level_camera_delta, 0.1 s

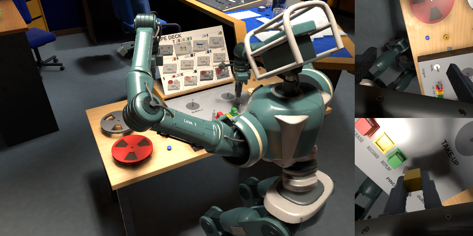R 273 670 1120, 1 100 1, -2 -1 100, 23. L -99 464 838, 0 100 -1, 0 1 100, 110. Base. Camera 838, -1 59 81, 100 2 0

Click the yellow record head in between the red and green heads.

R466515466500469501477 L500500500500500500500 B500500500
